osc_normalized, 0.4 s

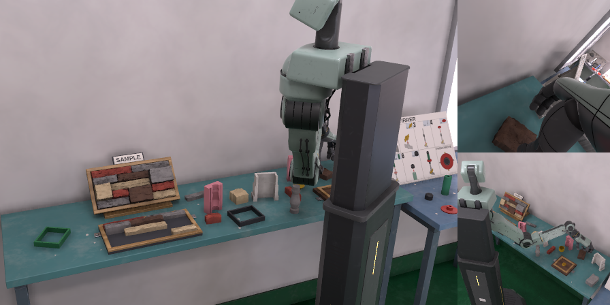R 321 -688 878, 2 -5 -100, -17 -98 5, 68, tips 20 13 149, 31 99 150, 9 100 150, -14 49 79. Base. Camera -587 1273 1802, 54 -74 -39, -80 -59 2

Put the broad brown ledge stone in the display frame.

[0.021, 0.016, -0.225, 0.063, 0.028, -0.001, -0.10, 0.000, 0.025, 0.000, 0.000, -0.013, 0.000, -0.006, -0.013, 0.000, 0.000, 0.000, 0.000, 0.000, 0.000, 0.000]
